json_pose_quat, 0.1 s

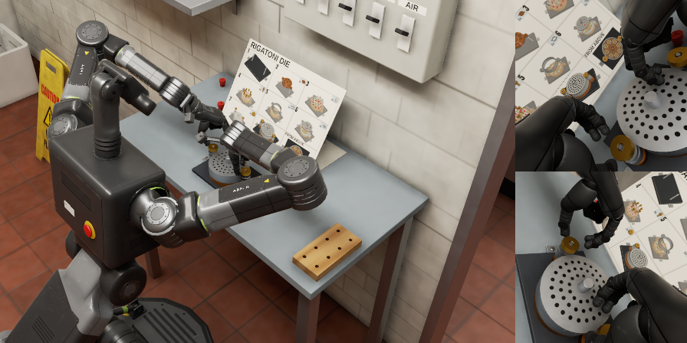R 424 -51 80, 0 0 -100, 77 64 0, 31, tips 15 24 124, 24 70 125, 6 70 125, -10 40 66, -22 40 59. L 450 91 80, 0 0 -100, -90 43 0, 31, tips 15 -24 124, 24 -70 125, 6 -70 125, -10 -40 66, -22 -40 59. Base. Camera -430 -1054 1245, 51 54 -67, 73 -68 0
{"right": {"position": [0.424, -0.051, 0.080], "rotation": [0.002, -0.423, -0.906, 0.001], "gripper": 0.031, "thumb": [0.015, 0.024, 0.124], "index": [0.024, 0.070, 0.125], "middle": [0.006, 0.070, 0.125], "ring": [-0.010, 0.040, 0.066], "little": [-0.022, 0.040, 0.059]}, "left": {"position": [0.450, 0.091, 0.080], "rotation": [0.000, -0.532, 0.847, -0.001], "gripper": 0.031, "thumb": [0.015, -0.024, 0.124], "index": [0.024, -0.070, 0.125], "middle": [0.006, -0.070, 0.125], "ring": [-0.010, -0.040, 0.066], "little": [-0.022, -0.040, 0.059]}, "base": [0.000, 0.000, 0.000]}

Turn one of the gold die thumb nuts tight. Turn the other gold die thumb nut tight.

{"right": {"position": [0.404, -0.062, 0.080], "rotation": [0.002, -0.423, -0.906, 0.000], "little": [-0.021, 0.040, 0.059]}, "left": {"position": [0.433, 0.105, 0.078], "little": [-0.021, -0.039, 0.058]}}
